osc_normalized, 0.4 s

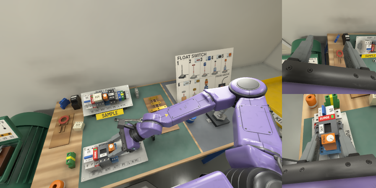R 320 52 83, 0 83 -56, 100 0 0, 46. L 534 446 367, 75 -15 -64, -20 -98 0, 71. Base. Camera 127 -22 585, 67 -19 -72, -28 -96 0

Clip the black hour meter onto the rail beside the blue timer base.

[0.164, -0.197, 0.315, -0.028, 0.006, -0.234, 0.02, 0.199, -0.257, -0.324, 0.071, 0.194, -0.427, -0.50, 0.000, 0.000, 0.000]
